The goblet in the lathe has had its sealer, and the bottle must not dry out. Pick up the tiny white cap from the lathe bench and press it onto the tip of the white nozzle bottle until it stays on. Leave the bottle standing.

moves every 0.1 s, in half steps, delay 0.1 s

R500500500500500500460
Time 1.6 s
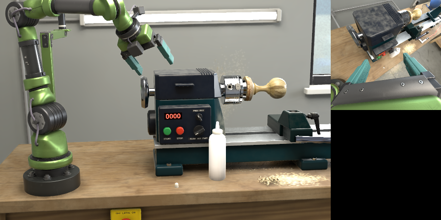C512 R496539568547574549588467465094e400500575

R503512497502502501460
R506532489503502503460
R510556482506504502500
R512574479507508504460
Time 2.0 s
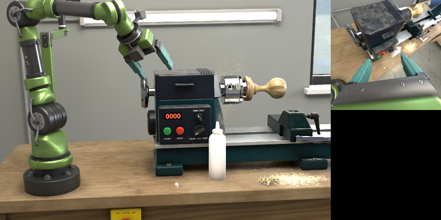C512 R497546565547573550588469463067e402499574

R513586475511510506461
R512592473512512507500
R512594476512514507500
R511594478514514509500
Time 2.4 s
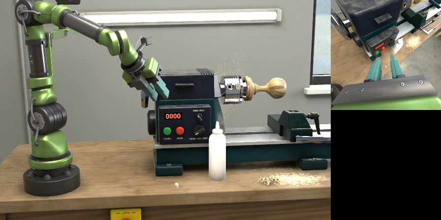C512 R500565560548571552585477453028e410498569

R511596481514514509500
R511596483514514509500
R513596487514514509500
R513598490514514509500
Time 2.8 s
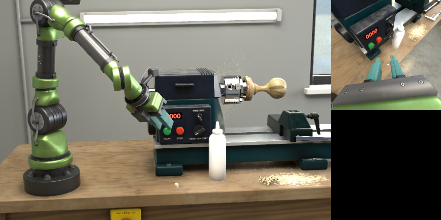C512 R503586557548568555581488443028e425499561

R514596496512512507500
R514594499511510506500
R513586506509510505500
R514574509506508505500
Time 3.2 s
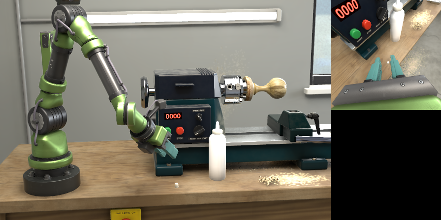C512 R506607557550566557576498435028e442505551

R511558509503504503500
R509544508502502501500
R505528507
hold
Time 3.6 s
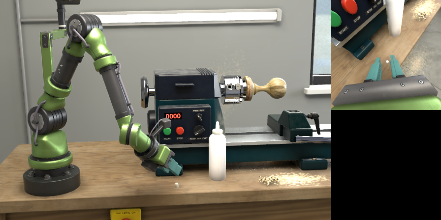C512 R508617558550566557575500434028e450510547

hold
R502502501
R506512505
R511526512
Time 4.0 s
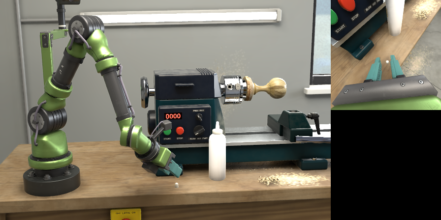C512 R508618559550566557575500434028e450510547

R513534516
R511536515
R506530508
R503522503
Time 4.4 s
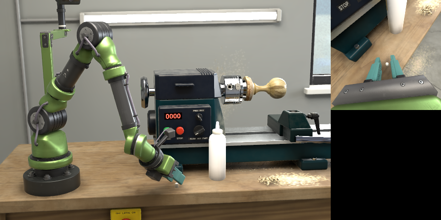C512 R510625562550566557575500434028e456515545

R500512500
R501504498
hold
R500500500
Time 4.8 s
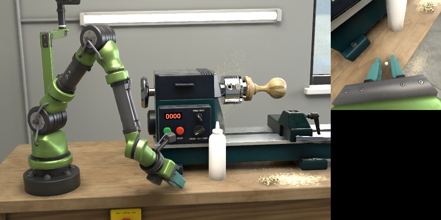C512 R511627562550566557575500434028e458517544

R499500502500500500472
hold
R500500500
hold
hold
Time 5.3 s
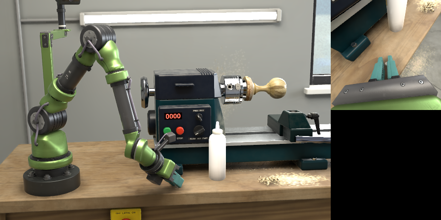C512 R511627562550566557575500434010e458517544

hold
R500496500
R503476500
R506452499
R514428499500494500500
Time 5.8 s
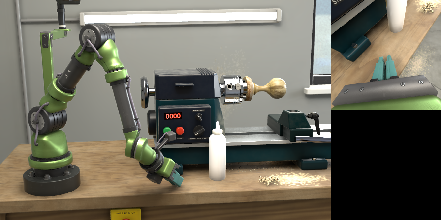C512 R511623562550566557575500434010e455513547

R524412499500490500500
R534404500500486500500
R540404502500484500500
R549406504500484500500
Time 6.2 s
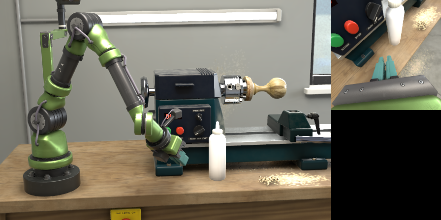C512 R517604561545566560580500440009e446507553

R555410506501484498500
R561416511501484498500
R563424518500486500500
R561440527500488500500
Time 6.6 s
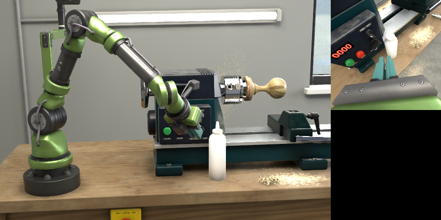C512 R527587563538566565586500449009e447507554

R554458535501492498500
R542476537501494498500
R529490531
R515498520
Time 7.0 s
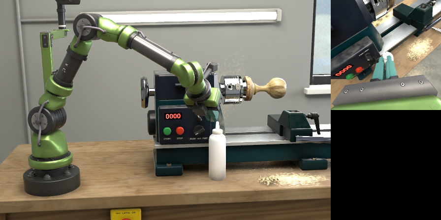C512 R539577571533566568590500456009e453510556

hold
hold
hold
hold
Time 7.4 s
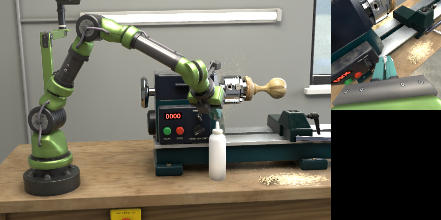C512 R541577572534566568590500456009e453510556

R505500512
R510502526
R511506530
R510508526
